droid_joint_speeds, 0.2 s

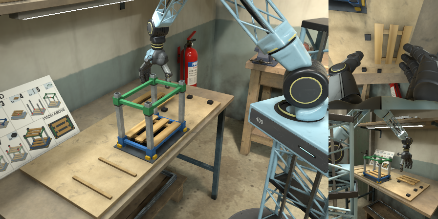R joints 47 39 -29 99 26 44 -31, 324 -659 169, 3 -8 -100, 54 -84 8, 107, tips 0 -69 177, 30 62 178, 0 62 178, -30 62 178. Torso joints 563. Base. Camera 831 584 718, -36 -81 -47, -91 41 -2

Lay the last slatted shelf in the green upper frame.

[0.15, 0.46, 0.00, -0.39, 0.06, 0.25, -0.05, 0.30, 0.000, 0.017, -0.004, 0.000, 0.000, 0.000, 0.000, 0.000, 0.000, 0.000, 0.000, 0.000, 0.000, 0.000, 0.000, 0.00]
